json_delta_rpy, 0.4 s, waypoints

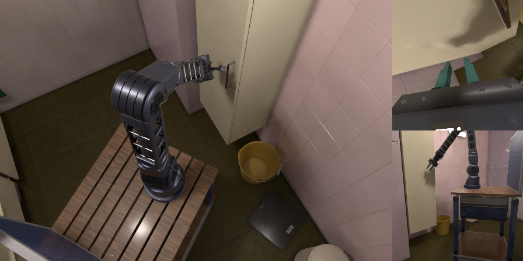R 680 -48 1065, 64 5 -77, -63 -55 -55, 28. Camera -103 -429 2316, 34 21 -92, 46 -89 -3

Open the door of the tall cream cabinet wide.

{"arm": {"position": {"x": -15.6, "y": -43.9, "z": -8.2}, "rotation": {"roll": -21.2, "pitch": -5.1, "yaw": -3.4}}}
